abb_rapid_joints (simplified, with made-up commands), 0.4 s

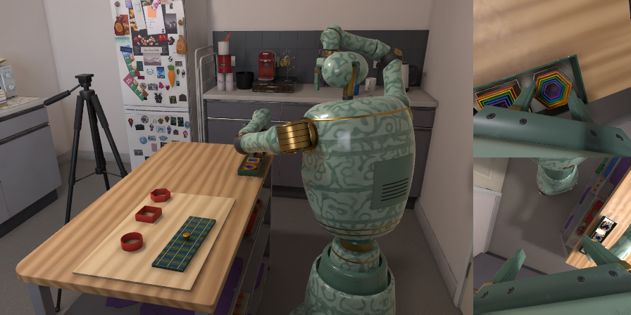R joints 150 34 -91 101 -95 135 -157, 386 -140 394, 0 0 -100, 0 100 0, 110. L joints 81 10 -65 68 88 -111 -75, 646 65 31, 23 0 -97, 32 -94 8, 59. Torso joints 225. Base. Camera -877 953 695, 83 -42 -36, -46 -89 -2
T_ROB_R: MoveAbsJ [150.5,34.3,-91.1,101.1,-95.4,134.5,-157.0], v10, fine, tool0;
T_ROB_R: g_MoveTo 110.0;
T_ROB_L: MoveAbsJ [81.3,10.0,-64.8,67.7,87.6,-111.2,-75.2], v10, fine, tool0;
T_ROB_L: g_MoveTo 58.6;
Set_torso [224.7];
Set_base [0.0,0.0,0.0];

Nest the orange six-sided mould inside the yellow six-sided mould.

T_ROB_R: MoveAbsJ [150.5,34.3,-91.1,101.0,-95.4,134.6,-157.1], v10, fine, tool0;
T_ROB_L: MoveAbsJ [81.1,10.3,-64.7,68.1,87.5,-110.8,-75.3], v10, fine, tool0;
T_ROB_L: g_MoveTo 74.7;
Set_base [0.0,-0.1,0.0];
